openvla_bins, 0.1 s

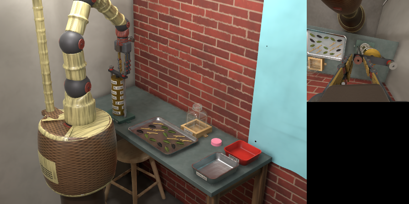R -173 -186 2498, 0 89 45, -79 -27 54, 36. Base. Camera 2046, 0 -89 -45

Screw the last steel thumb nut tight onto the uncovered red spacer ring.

128 128 128 128 128 128 47 128 128 128
